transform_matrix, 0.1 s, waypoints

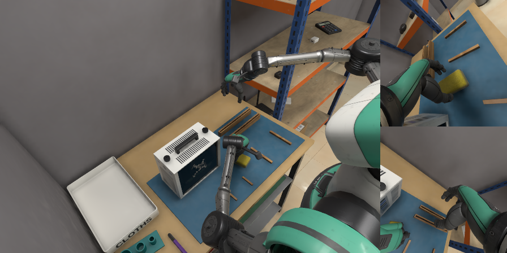R 559 -226 288, -1 0 -100, 100 -6 -1, 62, tips 15 8 124, 24 85 126, 7 85 125, -10 41 66, -22 39 59. L 449 -149 60, 13 3 -99, -23 97 0, 65, tips 15 -6 125, 24 -86 126, 6 -86 125, -10 -40 66, -22 -39 59. Base. Camera 67 414 957, 54 -43 -72, -69 -71 -10
right matrix: 0.058 0.998 -0.015 0.559 0.998 -0.058 0.002 -0.226 0.001 -0.015 -1.000 0.288; gripper: 0.062; thumb: 0.015 0.008 0.124; index: 0.024 0.085 0.126; middle: 0.007 0.085 0.125; ring: -0.010 0.041 0.066; little: -0.022 0.039 0.059
left matrix: -0.964 -0.230 0.132 0.449 -0.228 0.973 0.032 -0.149 -0.136 0.001 -0.991 0.060; gripper: 0.065; thumb: 0.015 -0.006 0.125; index: 0.024 -0.086 0.126; middle: 0.006 -0.086 0.125; ring: -0.010 -0.040 0.066; little: -0.022 -0.039 0.059
base: 0.000 0.000 0.000

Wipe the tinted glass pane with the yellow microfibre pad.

right matrix: 0.058 0.998 -0.015 0.559 0.998 -0.058 0.002 -0.225 0.001 -0.015 -1.000 0.288; index: 0.024 0.085 0.125; middle: 0.006 0.086 0.125; little: -0.021 0.039 0.059
left matrix: -0.959 -0.253 0.131 0.455 -0.251 0.967 0.035 -0.148 -0.135 0.000 -0.991 0.033; index: 0.024 -0.087 0.126; middle: 0.006 -0.087 0.125; ring: -0.010 -0.039 0.065; little: -0.021 -0.039 0.059
